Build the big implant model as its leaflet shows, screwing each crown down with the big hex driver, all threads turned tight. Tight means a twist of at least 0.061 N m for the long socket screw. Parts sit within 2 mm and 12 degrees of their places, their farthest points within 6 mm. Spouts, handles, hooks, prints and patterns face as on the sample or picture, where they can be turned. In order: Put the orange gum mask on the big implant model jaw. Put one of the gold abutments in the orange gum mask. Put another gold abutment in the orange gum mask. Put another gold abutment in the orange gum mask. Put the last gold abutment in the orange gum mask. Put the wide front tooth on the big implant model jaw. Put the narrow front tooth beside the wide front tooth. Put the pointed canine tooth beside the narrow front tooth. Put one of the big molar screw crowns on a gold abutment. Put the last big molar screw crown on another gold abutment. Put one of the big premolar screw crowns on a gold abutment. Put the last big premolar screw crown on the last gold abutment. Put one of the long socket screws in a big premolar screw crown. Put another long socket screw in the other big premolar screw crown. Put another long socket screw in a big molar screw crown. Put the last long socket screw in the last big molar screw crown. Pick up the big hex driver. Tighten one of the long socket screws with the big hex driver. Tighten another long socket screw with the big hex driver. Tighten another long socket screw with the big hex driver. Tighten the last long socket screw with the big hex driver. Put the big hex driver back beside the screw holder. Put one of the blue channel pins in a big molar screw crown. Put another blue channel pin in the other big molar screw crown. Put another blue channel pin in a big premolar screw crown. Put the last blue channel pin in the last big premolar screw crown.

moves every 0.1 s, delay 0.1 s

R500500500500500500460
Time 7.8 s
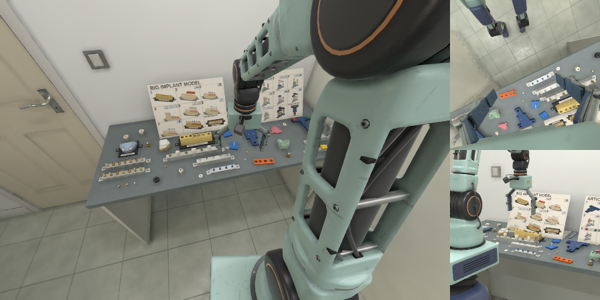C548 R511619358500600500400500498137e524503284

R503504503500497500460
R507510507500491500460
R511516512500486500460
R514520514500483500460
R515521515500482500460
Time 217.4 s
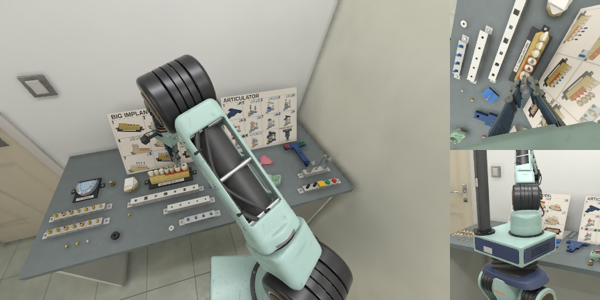C548 R441652376500600499431501573016e477537310

R500501499501554499500e483505487
R500501499501554499500
R500501500501552499500
R500501500501544499500
R500500500500532500500
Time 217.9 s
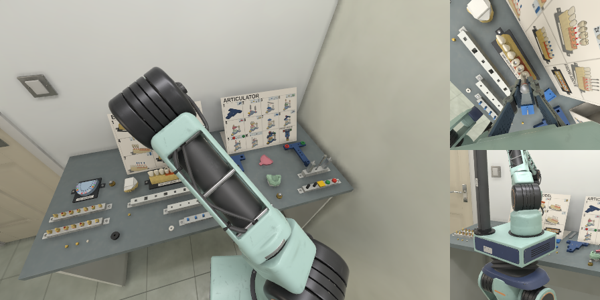C548 R441652375500600499523501597016e470540305

R500499500500517500500
R499497500501503500500
R499496500501496500500
R500495501500493500500
R501498501500485500500
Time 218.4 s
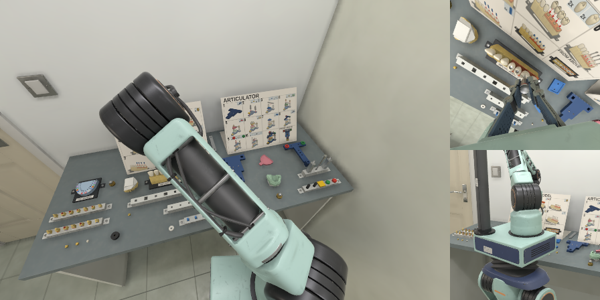C548 R441651375500600500540500592016e469539304

R500499500500474500500
R500500500500461500500
R500500501499452500500
R500500500499448500500
R500500500499447501500
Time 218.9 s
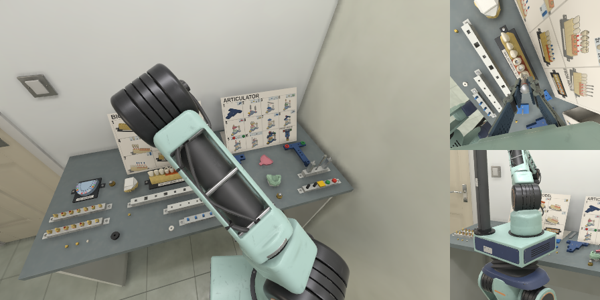C548 R441650376500600499475501597016e474537308

R500499500500446501500
R500499501500447501500
R499500500500446500500
R499500501499446500500
R500500501499446500500
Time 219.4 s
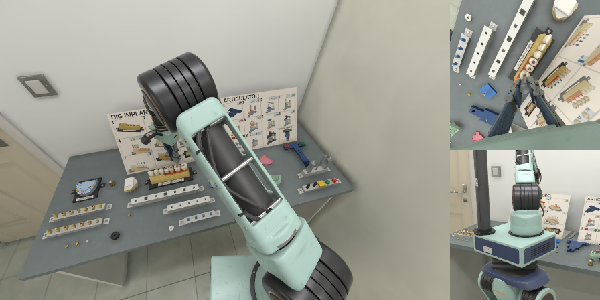C548 R441650376500600500405500530016e481535313

R500500500500446500500
R500500499500447501500
R499500499500447501500
R500500500500447500500
R499500500500446500500e509502507
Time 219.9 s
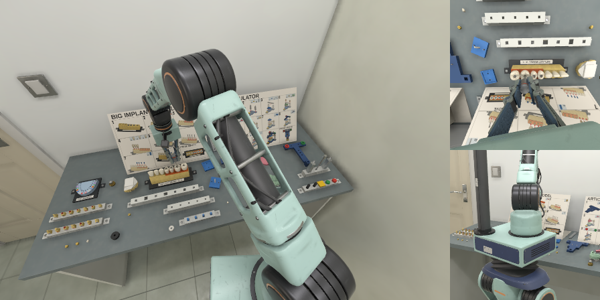C548 R441650376500600499424500435016e488535318

R499500500499447500500
R500500499499446500500
R501500499500446501500
R500500499500446501500
R500500499500446501500
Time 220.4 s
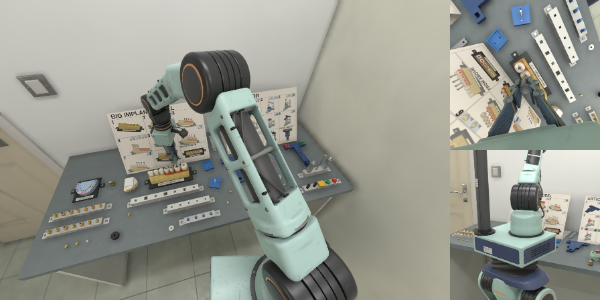C548 R441650375500600499514499401016e495536323

R500500500500447500500
R500499500500447500500
R500499500500446501500
R501500499500446501500
R501500499500448500500
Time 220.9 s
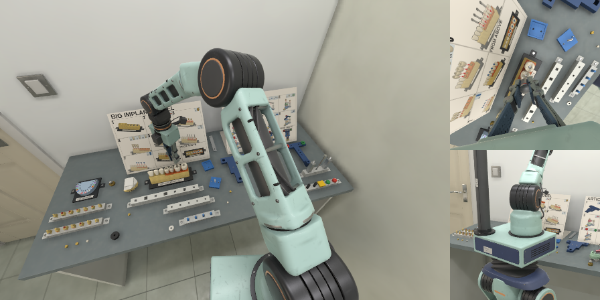C548 R441650375500600499591500460016e502538328

R500500500500457500500
R500500500500468500500
R501500500500482501500
hold
R500500500500499500500
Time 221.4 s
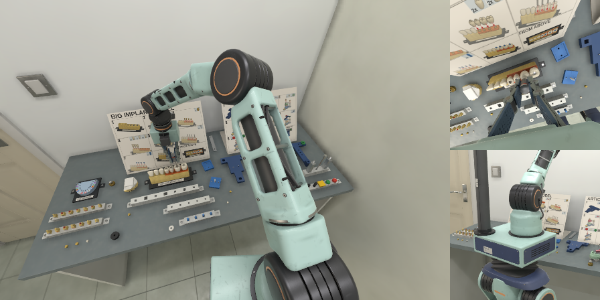C548 R441650375500600500598500518016e505540331

hold
hold
R500500499
R500502499
R500504499
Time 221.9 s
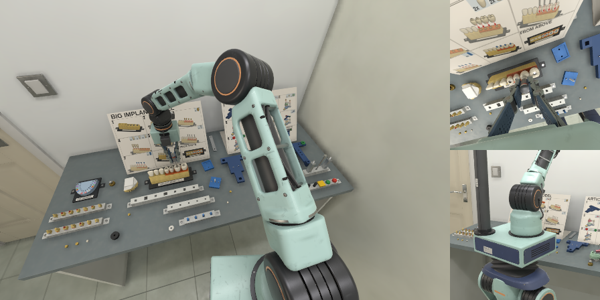C548 R441650375500600500598500518016e505540330

R500505500
hold
R500501500500499500500
hold
hold
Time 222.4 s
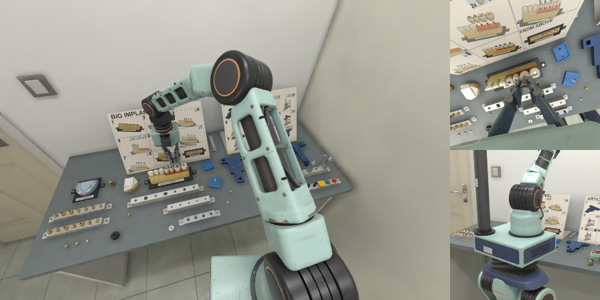C548 R441651375500600500598500519016e505541331

R500501500500512500500
R500501500500526500500
R499501500500538499500
R499501500500547499500
R499501500500552499500
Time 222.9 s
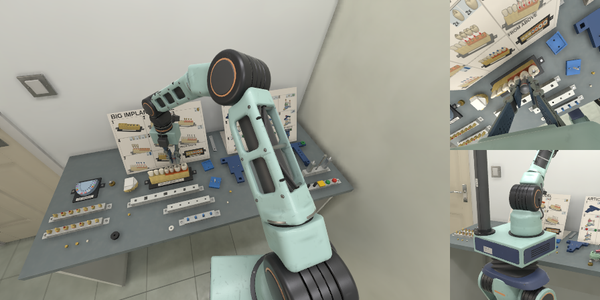C548 R441651375500600499597500476016e501539328

R499501500500552500500
R499501501500551500500
R499501501500552499500
R499501501500553499500
R499501501500552499500
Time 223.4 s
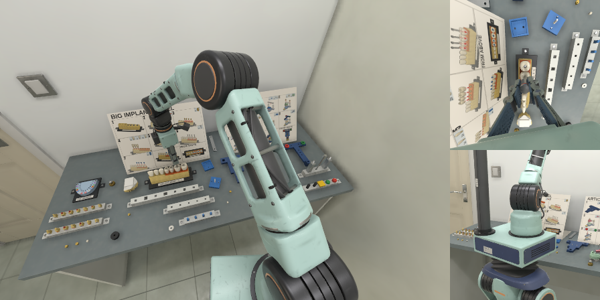C548 R441652375500600499534499406016e494537324

R500501501500552500500
R500501501501552500500
R500501501501553499500
R500501501500553499500
R500501501500552499500
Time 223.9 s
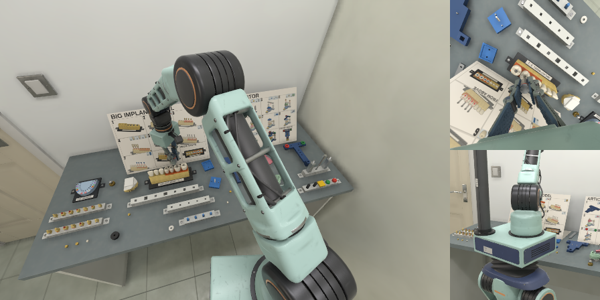C548 R441652376500600499440499420016e488536319

R500501501501552499500
R501501500501552499500
R501501500501552500500
R501501500501552500500
R501501500500552499500
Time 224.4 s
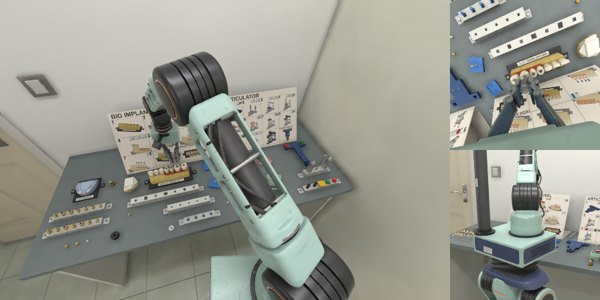C548 R441652376500600499400500505016e482536314

R500501500500552499500
R500501500501552499500
R500501499501552499500e484503487
R500501500501550500500
R500501500500537500500
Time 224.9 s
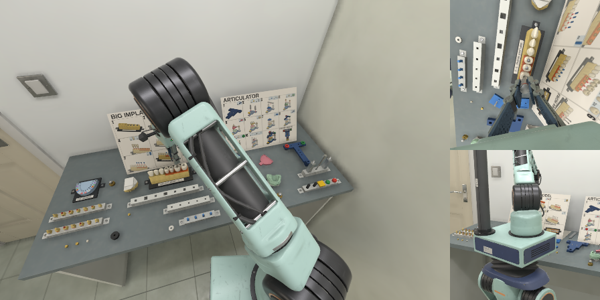C548 R441652376500600499448501585016e474537308

R500501500500523500500
R500501500500511500500
hold
hold
R500499500500498499500
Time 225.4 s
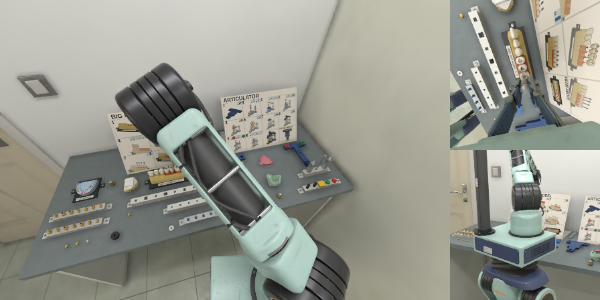C548 R441652375500600499475501597016e473538307

R500497500500496499500
R500490500500496500500
R501485501500495500500
R507487502500489500500
R512494503499484500500
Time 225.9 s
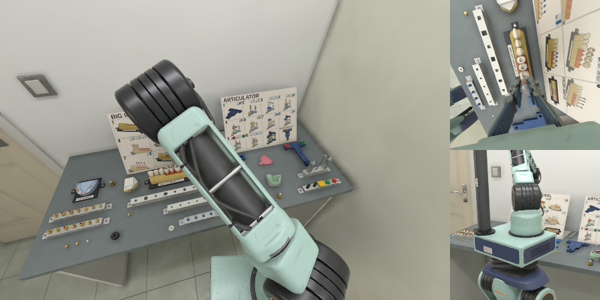C548 R442648376500600500467501594016e475535307

R517499504499482500500
R517502504500480500500
R511502502500472501500
R504500501499462500500
R501500500500453500500
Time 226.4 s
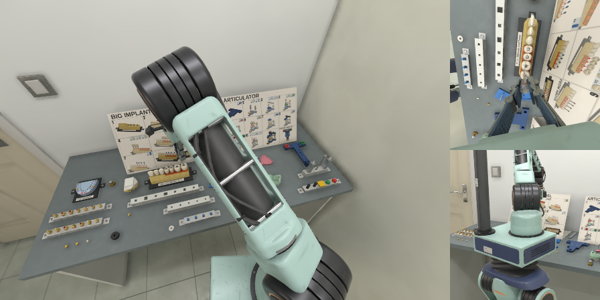C548 R449647377500600499430501571016e481533310

R499500500500448500500
R500500499499447501500
R499500500499447501500
R500500500500446501500
R500500500500447500500
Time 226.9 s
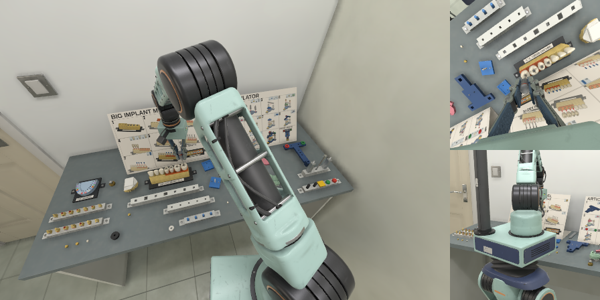C548 R449647377500600499402500482016e489531315

R500500500500446500500
R500500500499447500500
R500500500499447501500
R500500500500446501500
R500500500500446501500e510501507
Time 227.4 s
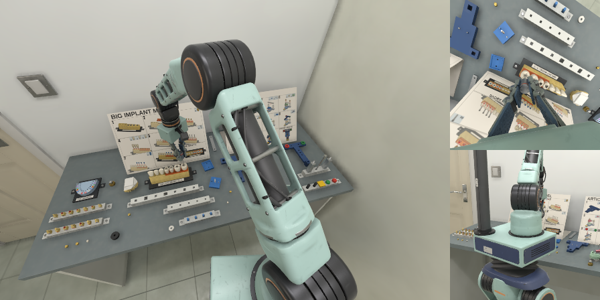C548 R449647377500600499463499407016e496532320

R499500500500447500500
R499500500500447500500
R500500500500448500500
R501500500500456501500
R500500499500467501500
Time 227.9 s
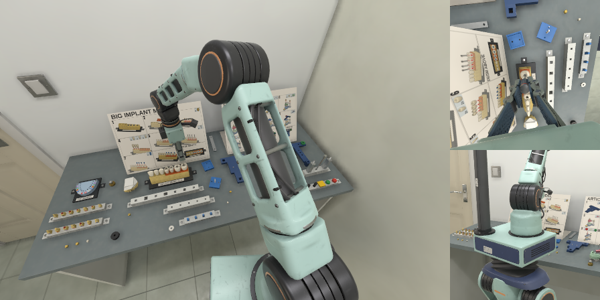C548 R449648377500600499557499418016e502533324

R500500499500482500500
R500500500500494500500
hold
hold
R499502500500500500500
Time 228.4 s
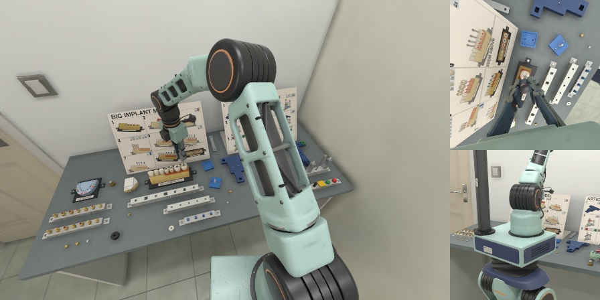C548 R449648377500600499574500433016e503534325

R499505499500499500500
R499506499
R500506500500499500500
R500506500500499500500
R500505500
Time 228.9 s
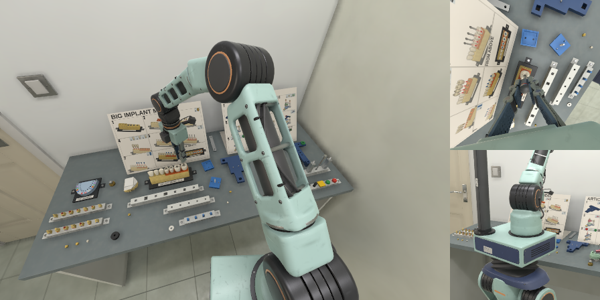C548 R448650377500600499575500434016e503535326

R500503500
hold
R500501500
hold
R500501500500502500500
R500501500500512500500
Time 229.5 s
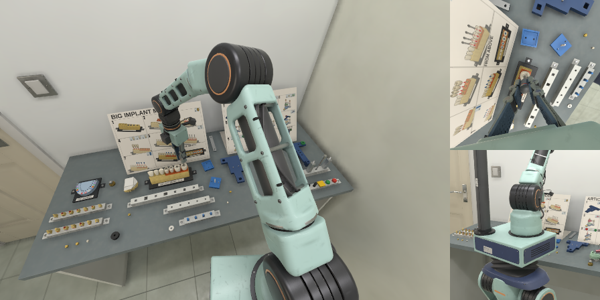C548 R448651377500600499575500434016e502535326

R500501500500525500500
R499501501500539500500
R499501501500550500500
R499501501500554499500
R499501501500554499500
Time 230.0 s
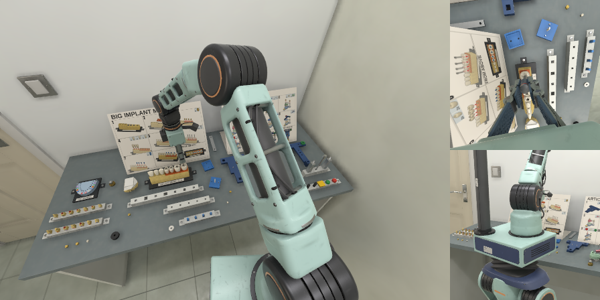C548 R448651377500600499520499402016e497534323

R500501501500554500500
R500501501501555500500
R500501501501555500500
R500501501500555499500
R501501501500554500500
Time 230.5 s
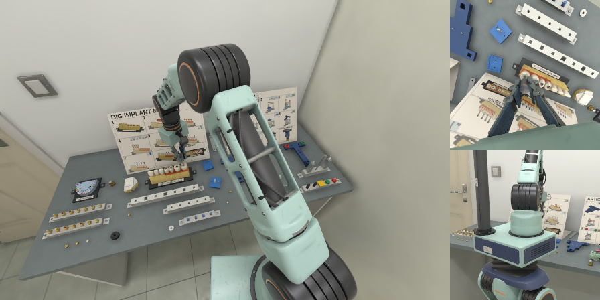C548 R448651378500600500426499432016e490533318

R501501501500554500500
R501501501501554499500
R501501501500554499500
R501501500501554499500
R501501500501554499500
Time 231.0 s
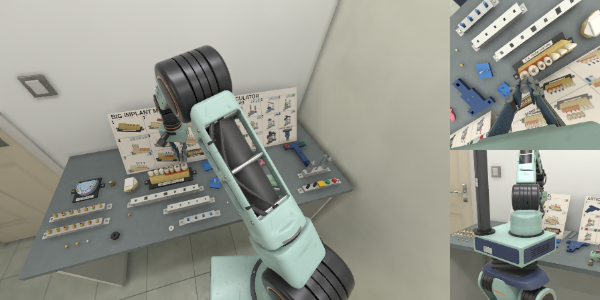C548 R449651378499600499404500527016e483534313

R501501500501555499500
R501501500500555500500
R501501500500554500500
R500501500500553499500
R500501499501554498500
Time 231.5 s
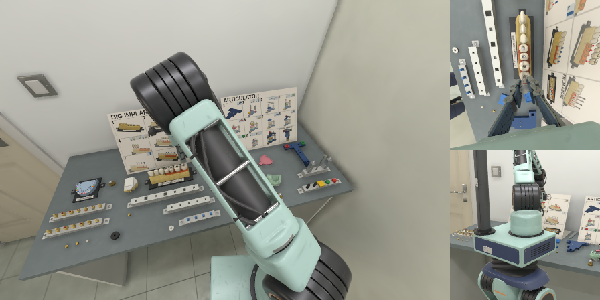C548 R449651377499600499473501596016e476536308

R500501499501553499500e482508487
R500501500501544499500
R500500500500533499500
R500499500
R500497500500502500500
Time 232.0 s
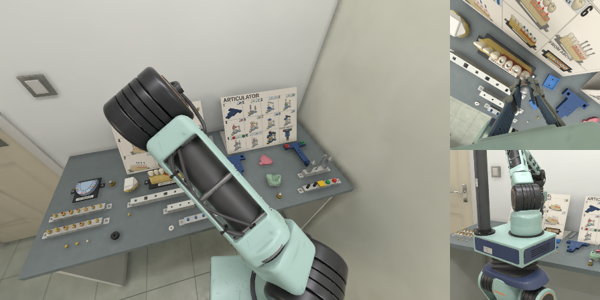C548 R449651377500600499550501587016e470538304

R500496500500496500500
R500496501500494500500
R499497500500485500500
R500499500500473500500
R501500501500461500500
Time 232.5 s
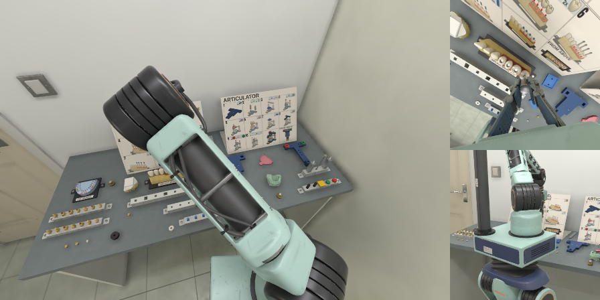C548 R449650377500600499534501594016e472537305

R501500501500452500500
R500500500500448501500
R500500500500446501500
R500500500499447500500
R499499501499446500500
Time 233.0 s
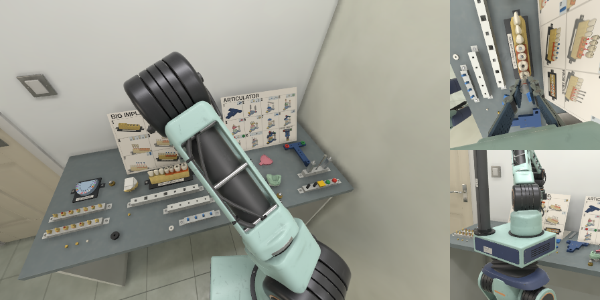C548 R449650377500600500445500584016e479534310

R499499501500447500500
R500500501500447501500
R500500500500447501500
R500500500500446500500
R499500499500446500500
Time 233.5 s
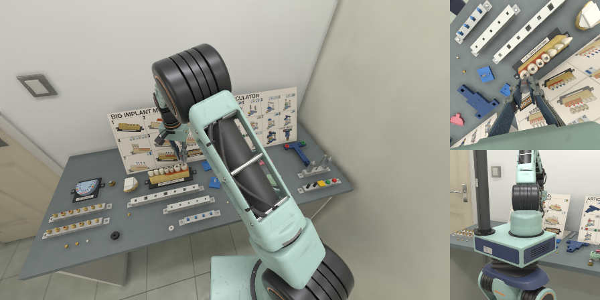C548 R449650378499600500400499498016e487533315

R499500500500446500500
R499500500500447500500
R499500499500446500500e510500508
R500500499500446500500
R500500499500447500500
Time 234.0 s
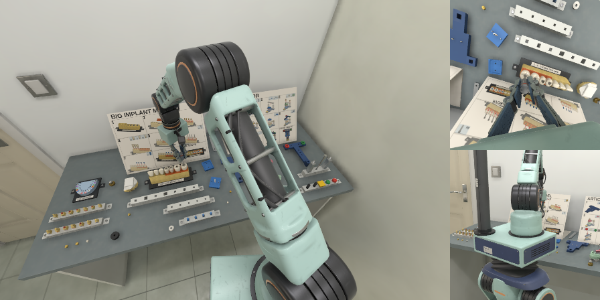C548 R448650378500600500448500414016e493533319

R500500500500446500500
R500500500499446500500
R500500499499447501500
R500500499500447501500
R501499499501447501500
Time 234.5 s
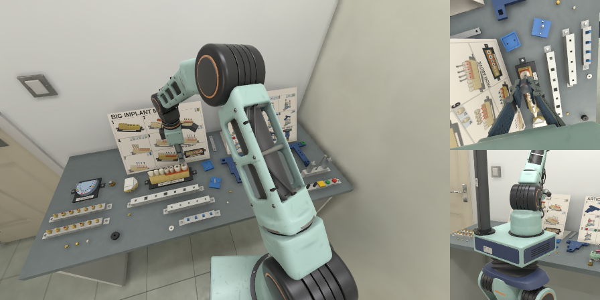C548 R449650377500600499545499410016e501534324

R501499500500446500500
R500500500500446500500
R500501500500448500500
R501500499500457501500
R501499500500468501500
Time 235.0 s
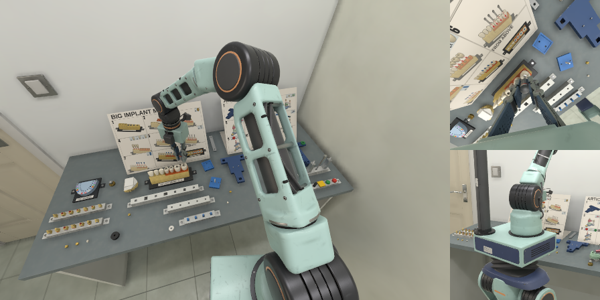C548 R449650377500600500599500488016e508537329

R500500500500482500500
hold
R500500500500499500500
hold
hold
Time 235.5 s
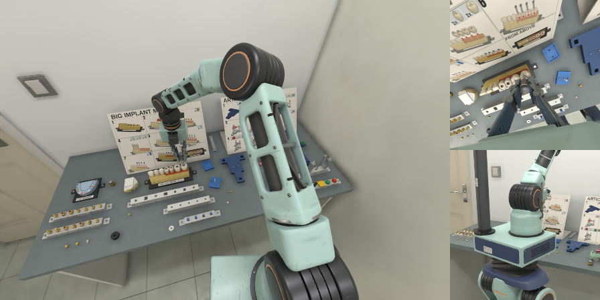C548 R449650377500600499599500511016e509538330

R499500499
R500502499
R500503499
R500504499
R500503500
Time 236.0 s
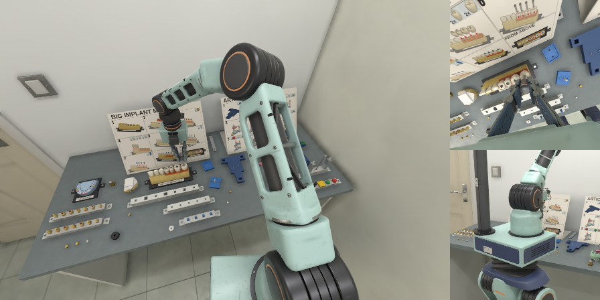C548 R449651377500600499599500511016e509538330

hold
hold
R500500500500513500500
R500501500500527500500
R499501500500540499500
